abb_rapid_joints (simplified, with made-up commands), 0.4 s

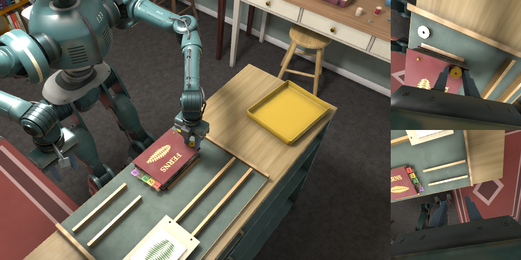R joints -32 131 29 89 -55 82 -163, 465 -378 268, 0 1 -100, 1 -100 -1, 42. L joints 92 6 -105 57 100 -79 147, 565 28 77, 0 0 -100, 99 13 0, 33. Torso joints 410. Base. Camera 1084 -568 1085, -42 49 -76, 76 64 0
T_ROB_R: MoveAbsJ [-31.7,131.0,29.2,88.9,-55.1,82.1,-162.6], v10, fine, tool0;
T_ROB_R: g_MoveTo 41.8;
T_ROB_L: MoveAbsJ [91.9,5.8,-104.9,56.9,100.0,-78.8,147.5], v10, fine, tool0;
T_ROB_L: g_MoveTo 32.8;
Set_torso [410.0];
Set_base [0.0,0.0,0.0];

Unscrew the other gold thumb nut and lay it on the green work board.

T_ROB_R: MoveAbsJ [-31.8,131.0,29.2,89.0,-55.2,81.9,-162.6], v10, fine, tool0;
T_ROB_L: MoveAbsJ [90.5,6.0,-102.5,56.7,97.5,-80.1,97.2], v30, fine, tool0;
Set_torso [411.0];
Set_base [0.0,0.1,0.0];
